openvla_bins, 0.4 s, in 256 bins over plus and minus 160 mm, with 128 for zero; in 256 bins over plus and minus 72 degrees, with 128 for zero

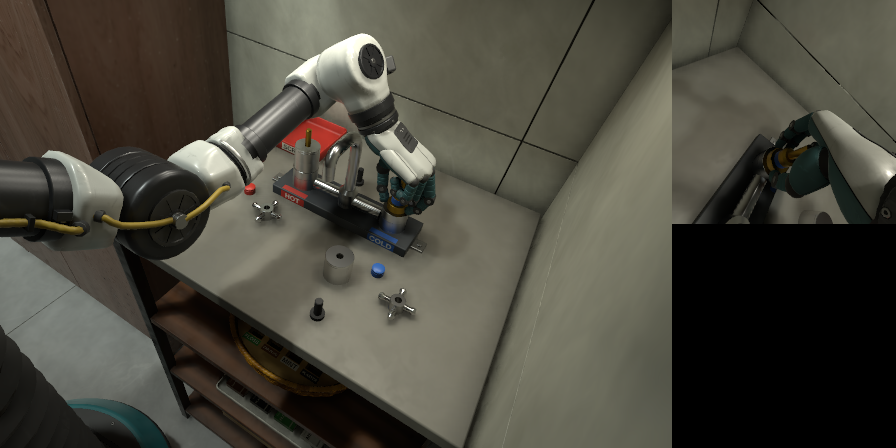R 102 -40 661, -11 70 70, 91 36 -22, 29, tips 14 24 125, 24 68 126, 6 68 126, -10 40 66, -21 39 60. Base. Camera 500, 11 -71 -70

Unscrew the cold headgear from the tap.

128 128 128 133 100 100 29 130 150 120 127 117 124 127 118 123 128 128 126 129 128 126 128 128 128
